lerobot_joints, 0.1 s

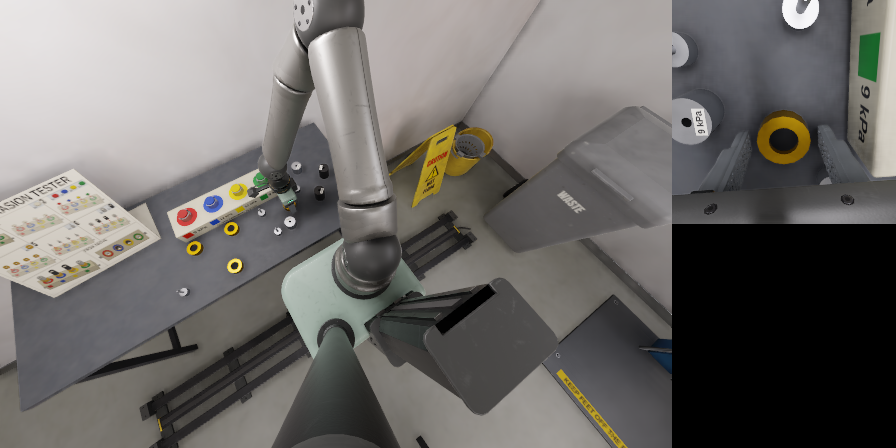R joints 20 44 35 133 -73 25 -12, 389 67 23, 0 0 -100, 100 -1 0, 60. Torso joints 534. Base. Camera -19 120 755, 31 -20 -93, -53 -85 0
{"j1.pos": 20.4, "j2.pos": 44.4, "j3.pos": 34.6, "j4.pos": 133.4, "j5.pos": -73.1, "j6.pos": 24.5, "j7.pos": -12.1, "grip.pos": 55, "t1.pos": 534.1, "forward.pos": 0.0, "left.pos": 0.0, "turn_left.pos": 0.0}

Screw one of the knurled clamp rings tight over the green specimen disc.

{"j1.pos": 20.3, "j2.pos": 45.6, "j3.pos": 34.5, "j4.pos": 133.2, "j5.pos": -75.5, "j6.pos": 24.7, "j7.pos": -10.0, "grip.pos": 55, "t1.pos": 533.0, "forward.pos": 0.0, "left.pos": 0.1, "turn_left.pos": 0.0}
